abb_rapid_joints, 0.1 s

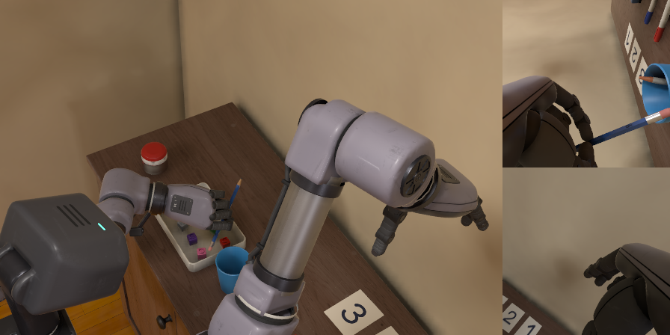R joints 122 -14 27 3 -111 11, 604 -106 588, 1 2 -100, 100 9 1, 96, tips 15 -12 123, 26 105 124, 5 106 125, -16 106 122, -40 102 103. L joints 12 45 125 58 -48 -58, 579 323 169, 86 8 -51, -25 93 -28, 0, tips 16 -37 108, 21 -52 110, 5 -44 65, -12 -42 58, -28 -40 53. Torso joints 463. Base. Camera 145 -460 1257, 36 58 -73, 86 -50 2
T_ROB_R: MoveAbsJ [122.3,-13.7,26.9,2.7,-110.8,11.0], vmax, fine, tool0;
T_ROB_R: g_MoveTo 96.0;
T_ROB_R: Set_thumb [15.0,-12.0,123.1];
T_ROB_R: Set_index [25.9,105.4,124.4];
T_ROB_R: Set_middle [5.0,106.3,125.3];
T_ROB_R: Set_ring [-16.1,106.2,121.7];
T_ROB_R: Set_little [-39.7,102.0,103.2];
T_ROB_L: MoveAbsJ [11.7,44.6,125.3,58.1,-48.4,-57.9], vmax, fine, tool0;
T_ROB_L: g_MoveTo 0.0;
T_ROB_L: Set_thumb [15.5,-37.1,108.5];
T_ROB_L: Set_index [21.3,-52.4,109.7];
T_ROB_L: Set_middle [5.0,-44.1,64.7];
T_ROB_L: Set_ring [-11.7,-42.1,57.7];
T_ROB_L: Set_little [-27.6,-39.7,52.5];
Set_torso [462.5];
Set_base [0.0,0.0,0.0];

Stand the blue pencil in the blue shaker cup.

T_ROB_R: MoveAbsJ [122.4,-13.7,26.8,2.7,-110.7,10.9], vmax, fine, tool0;
T_ROB_L: MoveAbsJ [13.0,46.4,123.8,70.2,-47.5,-71.8], vmax, fine, tool0;
T_ROB_L: g_MoveTo 0.2;
T_ROB_L: Set_thumb [16.5,-40.9,107.2];
T_ROB_L: Set_index [21.3,-47.4,106.5];
T_ROB_L: Set_middle [5.0,-44.1,65.3];
T_ROB_L: Set_ring [-11.5,-42.2,57.6];
T_ROB_L: Set_little [-27.3,-39.6,53.2];
Set_base [0.0,0.2,0.0];
